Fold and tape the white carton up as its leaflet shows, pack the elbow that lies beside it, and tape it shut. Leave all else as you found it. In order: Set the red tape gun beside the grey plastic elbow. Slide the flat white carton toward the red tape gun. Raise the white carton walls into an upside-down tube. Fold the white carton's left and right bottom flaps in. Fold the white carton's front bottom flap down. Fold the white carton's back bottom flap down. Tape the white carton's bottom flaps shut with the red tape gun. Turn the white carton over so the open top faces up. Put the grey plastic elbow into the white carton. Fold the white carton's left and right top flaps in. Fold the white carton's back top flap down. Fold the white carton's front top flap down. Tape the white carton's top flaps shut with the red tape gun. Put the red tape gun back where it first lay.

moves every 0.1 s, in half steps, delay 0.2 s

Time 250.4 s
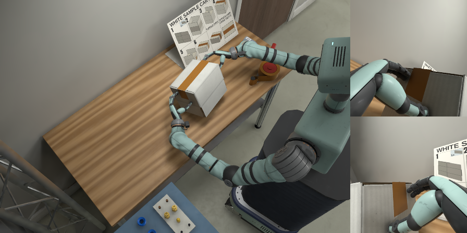C560 R536810500440542431421485560067t514500604i518580605m504579606e651809497 L501811453558500581581514442067t513500604i518421605m503420605e553818359

R490496496486496488500 L504494511486504484500
R493498495486496488500 L509494507493504493500m500502501
R493498493485498490500 L509494505492504487500m500503502
R495498491485498490500 L509496505485504477500
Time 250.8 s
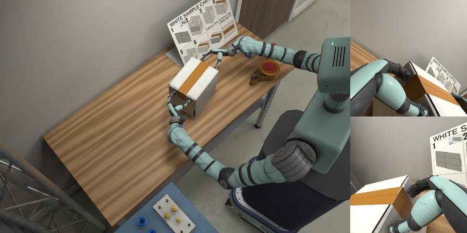C560 R534810501445538426420502560066t513500604i518577605m504579606e648804501 L499810455558500582581494442067t512500604i518421605m503420605e548815356

R497498491486498488500i502498501 L509496505488504484500m501503502
R498498490484498487500i502499501 L509494505495504493500m501504501
R498498490483498489500i502500501 L509494507492504487500
R497498491485498490500t501501501 L511494508485504477500m501504501
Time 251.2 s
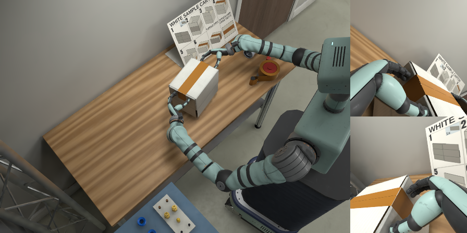C560 R533810502448534422421516560066t512499604i518576605m504579606e646802502 L499811455558500582580481443067t513500604i518421605m503420606e545813353

R495498491486498488500i501500501 L511494506490504484500
R496496489484498487500 L509494505495504491500
R498498490483500489500i501501500 L511494506492504487500
R498498490483500489500t501501500i500499500m500499500 L511494508487504480500m501504501
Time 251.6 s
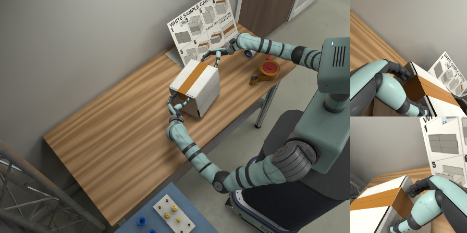C560 R533810502450529419424529557065t512500605i518576606m504579606e645800504 L499811455558500582577467446067t513500604i518421605m504420605e541810351

R496498489485500490500t501507501i499496500m500497500 L511492508490504484500
R495498491485500490500t502513500i499492500m500496499 L511494506495504491500m500505501
R498498490484500487500m500496499 L511494506492504485500
R498498490484500487500t503509500i500495500m500498500 L509496505485504477500
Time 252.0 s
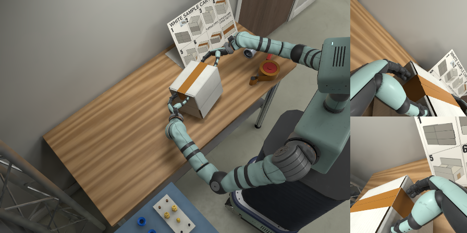C560 R533810502451524416427541555063t510501605i517576606m504577606e644798505 L499810455558501582573455449067t513500604i518421605m504420605e538807349

R496498489486500488500t502502500i501500500m500501500 L509496505489504482500m499503501
R496498489484502487500t502497500i501503500 L509496505495504491500m498502501
R498500490484502487500t502495500i500505500m500502500 L511496508492504485500m498500501
R498498490485502490500t501494500i500505500m500502500 L511496508485502477500m498499502
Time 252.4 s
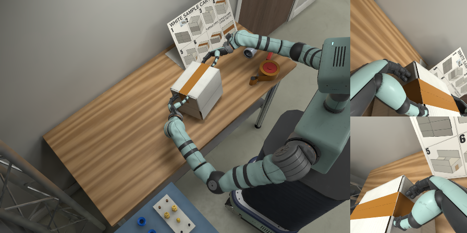C560 R533810502451519415432554551050t511510605i517570605m504575605e642796506 L499810455558501581567443453064t513500604i518421605m505425605e535803348

R496498489485502490500t500495499m500500501 L509496505491502482500m499498502
R495498491484500487500t500494499i501506500m500502500 L509498505495504491500m499497501
R496500489484500487500i501507500m500502500 L509498507492504485500m499495501
R498500490486500488500i501507500 L507498507485502477500
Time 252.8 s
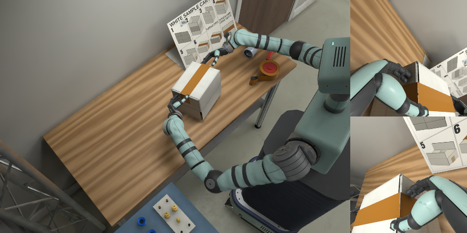C560 R533810502450514415439564546059t512504605i517574605m504577606e642794507 L500810455558500581560433457063t513500604i518422605m504426605e532800348

R498500490484500487500i500506500 L509498507489502482500i499500500m499495501
R496500489484502487500i500505500 L509498505496502489500m499494501
R500502488484502487500 L514502502492502485500
R502504486484502487500i499502499 L516504499485502477500m499493501
